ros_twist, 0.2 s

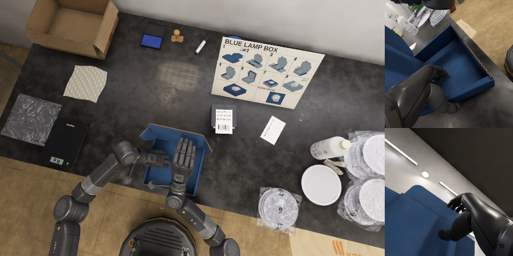R 669 -44 271, 100 -1 -2, 2 0 100, 66, tips 15 7 125, 21 87 125, 4 87 125, -13 87 122, -27 90 109. L 591 74 20, 0 7 -100, -9 99 7, 74, tips 15 -3 124, 21 -92 125, 3 -92 124, -12 -85 122, -27 -86 109. Base. Camera 543 -104 1113, 22 5 -97, 22 -98 0

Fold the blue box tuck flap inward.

right_twist: {linear: {x: -0.009, y: -0.001, z: 0.063}, angular: {x: 0.00, y: 0.62, z: -0.01}}
right_gripper: {position: 0.065}
right_thumb: {thumb_x: 0.000, thumb_y: 0.000, thumb_z: 0.000}
right_index: {index_x: 0.000, index_y: 0.000, index_z: 0.000}
right_middle: {middle_x: 0.000, middle_y: 0.000, middle_z: 0.000}
right_ring: {ring_x: 0.000, ring_y: 0.000, ring_z: 0.000}
right_little: {little_x: 0.000, little_y: 0.000, little_z: 0.000}
left_twist: {linear: {x: 0.000, y: 0.000, z: 0.000}, angular: {x: 0.00, y: 0.00, z: 0.00}}
left_gripper: {position: 0.071}
left_thumb: {thumb_x: 0.000, thumb_y: 0.000, thumb_z: 0.000}
left_index: {index_x: 0.000, index_y: 0.000, index_z: 0.000}
left_middle: {middle_x: 0.000, middle_y: 0.000, middle_z: 0.000}
left_ring: {ring_x: 0.000, ring_y: 0.000, ring_z: 0.000}
left_little: {little_x: 0.000, little_y: 0.000, little_z: 0.000}
cmd_vel: {linear: {x: 0.000, y: 0.000}, angular: {z: 0.00}}
